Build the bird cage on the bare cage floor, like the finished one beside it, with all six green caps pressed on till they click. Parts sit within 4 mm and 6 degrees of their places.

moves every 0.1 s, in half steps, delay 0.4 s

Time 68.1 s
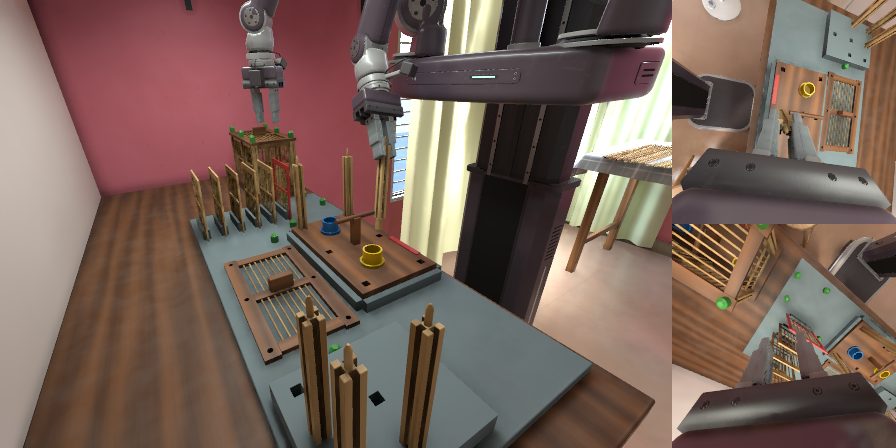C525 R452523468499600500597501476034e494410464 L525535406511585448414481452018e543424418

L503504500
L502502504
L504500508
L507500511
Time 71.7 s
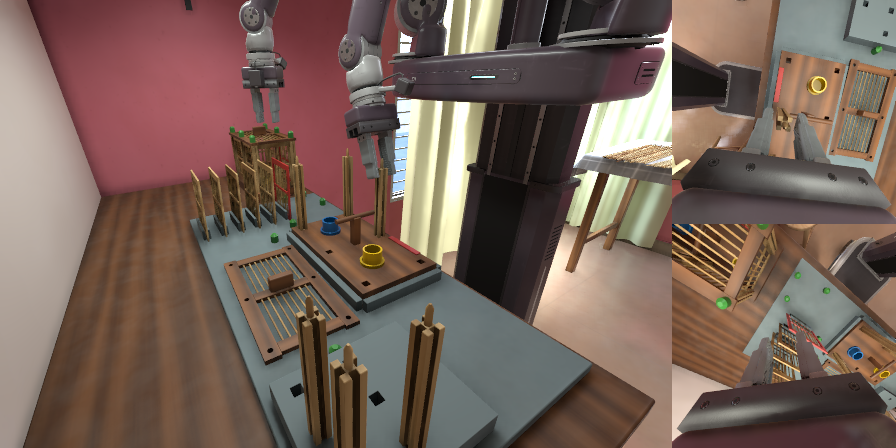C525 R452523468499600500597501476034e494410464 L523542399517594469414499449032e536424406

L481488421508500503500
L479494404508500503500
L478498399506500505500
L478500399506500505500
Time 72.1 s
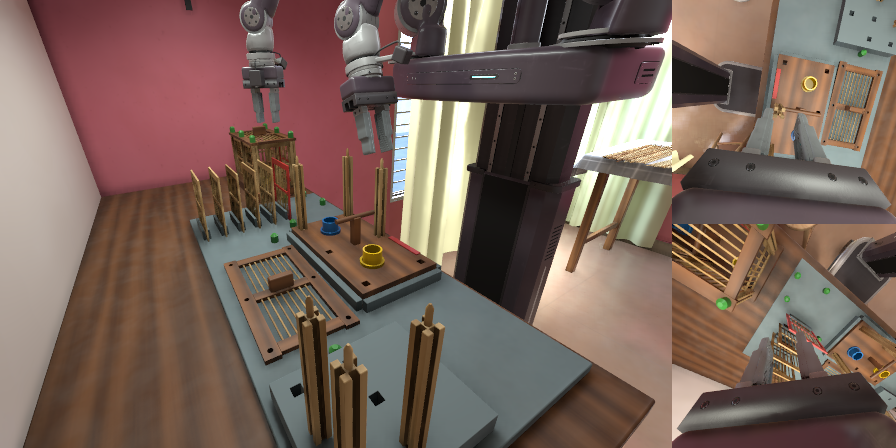C525 R452523468499600500597501476034e494410464 L520530398516594470414499449032e541415403

L478500399508500506500
L478500399508500506500
L478500396506500505500
L477500397505500507500
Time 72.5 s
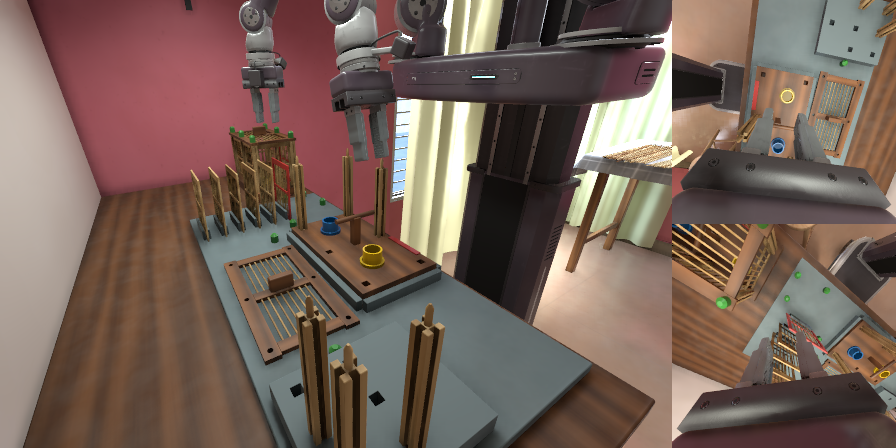C525 R452523468499600500597501476034e494410464 L516529381514596476414500448032e539412388

L477500397507500508500
L477500397508500506500
L475498396506500505500
L477500397506500505500
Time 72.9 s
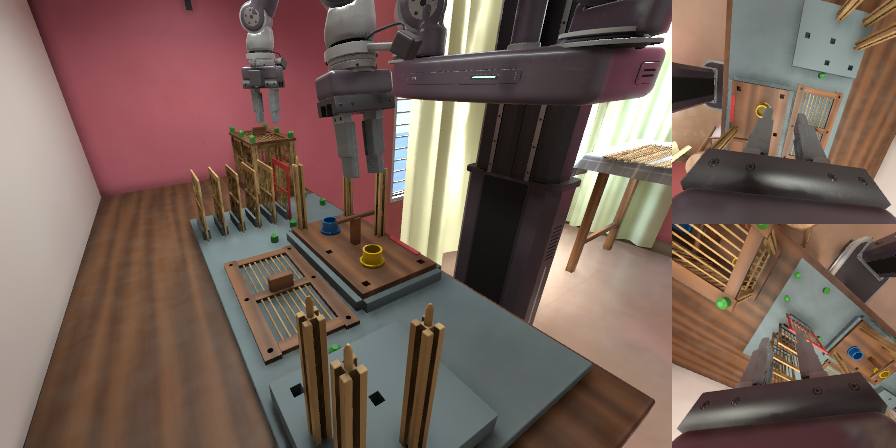C525 R452523468499600500597501476034e494410464 L510530356510598484414500448032e538413372

L477500397508500506500
L477500397507500508500
L475500396505500507500
L477502400506500505500
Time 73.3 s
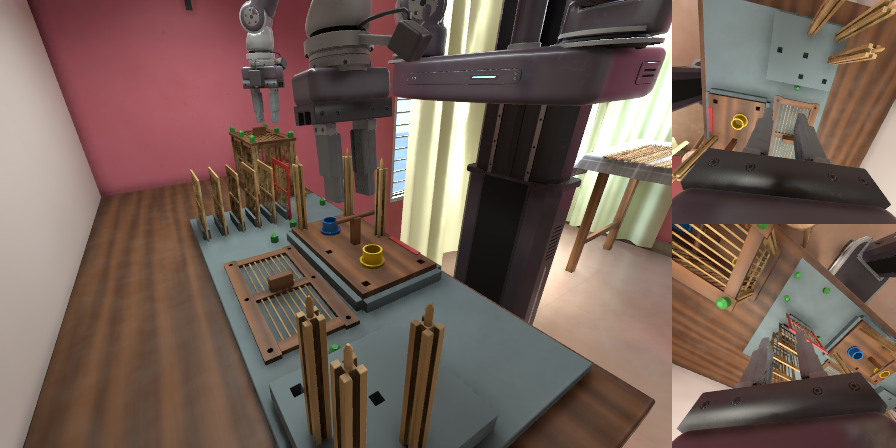C525 R452523468499600500597501476034e494410465 L504530334507599490415501448032e539416356

L479502407506500505500
L484506426505500507500
L491514457
L496518479
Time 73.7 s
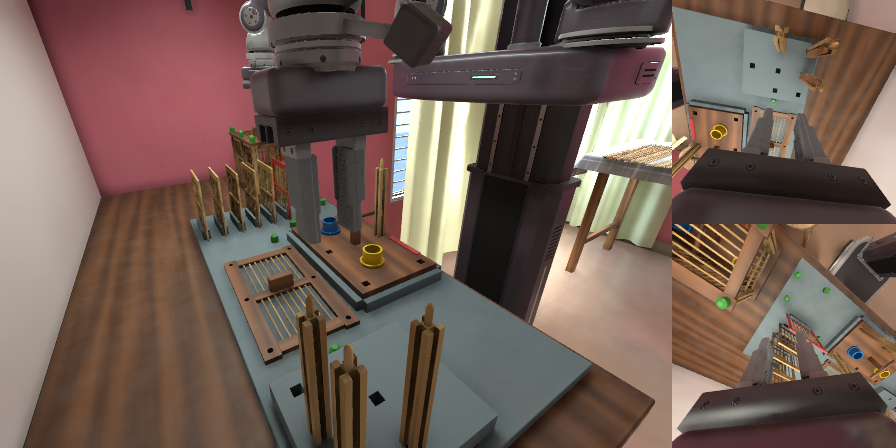C525 R452523468499600500597501476034e494410465 L498530312503600496415501448032e539423342

L499512494500500500500
L502506501
L502502501
hold
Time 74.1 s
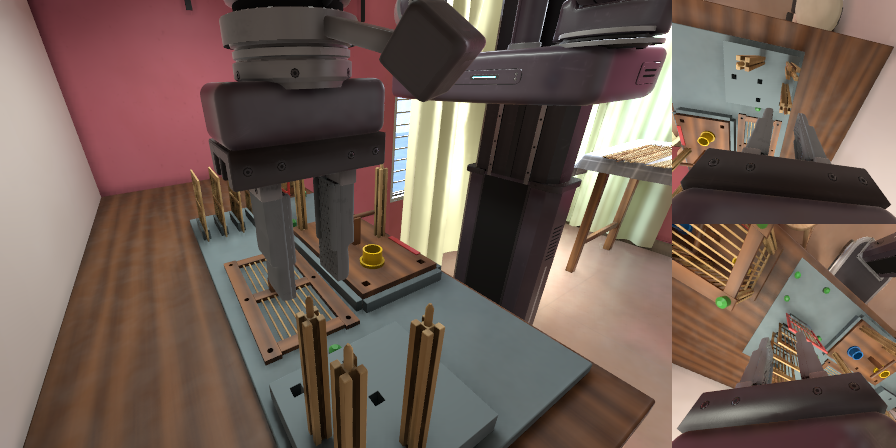C525 R452523468499600500597501476034e494409465 L495533299501600500415500448032e539433333

hold
hold
hold
L503510500
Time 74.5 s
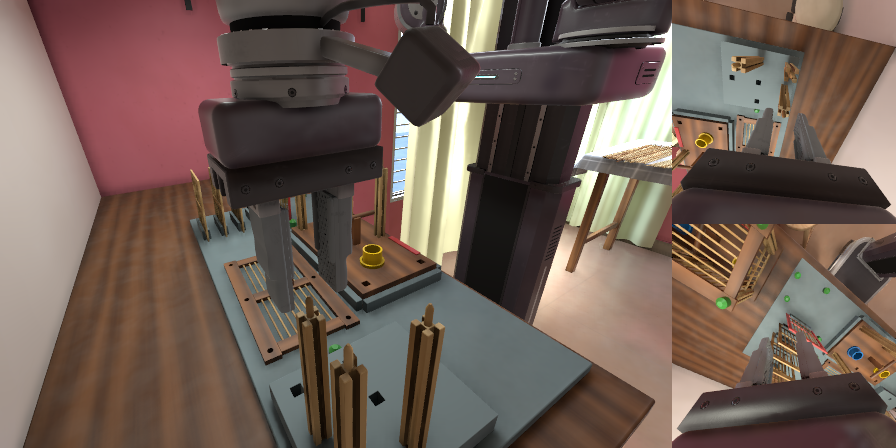C525 R452523468499600500597501476034e494409465 L495534298501600500415501448032e539435332

L503524500500502500500
L503538500
L502546501
L502538501
L503524500
